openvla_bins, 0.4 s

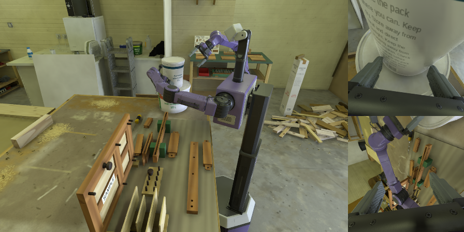R 142 -386 1430, -70 71 10, 63 54 55, 94. L -54 -265 1648, 45 17 87, 83 29 -49, 94. Base. Camera 866, 0 -86 -51

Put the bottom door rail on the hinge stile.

128 128 128 128 128 128 255 124 127 122 128 128 128 255 128 128 128
